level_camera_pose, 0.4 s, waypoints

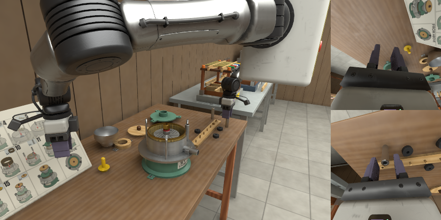R 346 431 1131, 0 100 0, -51 0 -86, 38. L -287 316 546, 0 100 0, -24 0 97, 30. Base. Camera 505, 0 34 94, 100 -1 0
R586608533500600500449500414038 L428579386500600500476500597030 B500500500

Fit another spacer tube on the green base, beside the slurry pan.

R586609533500600500449500414000
